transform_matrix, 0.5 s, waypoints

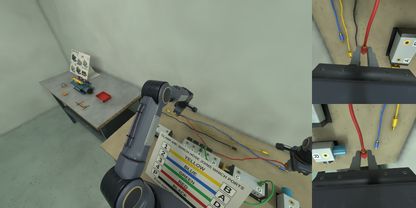R 631 -374 138, 16 -16 -97, 99 10 14, 16. L 630 265 137, 15 16 -98, -99 9 -14, 16. Base. Camera 42 48 795, 60 43 -68, 58 -81 0
right matrix: -0.071 0.985 0.155 0.631 0.982 0.097 -0.162 -0.374 -0.174 0.141 -0.975 0.138; gripper: 0.016
left matrix: -0.065 -0.987 0.149 0.630 -0.983 0.089 0.161 0.265 -0.172 -0.136 -0.976 0.137; gripper: 0.016
base: 0.000 0.000 0.000

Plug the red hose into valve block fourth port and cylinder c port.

right matrix: -0.071 0.985 0.155 0.631 0.982 0.096 -0.162 -0.375 -0.175 0.140 -0.975 0.137; gripper: 0.000
left matrix: -0.065 -0.987 0.149 0.629 -0.983 0.089 0.161 0.265 -0.173 -0.136 -0.976 0.137; gripper: 0.000
base: 0.000 0.000 0.001
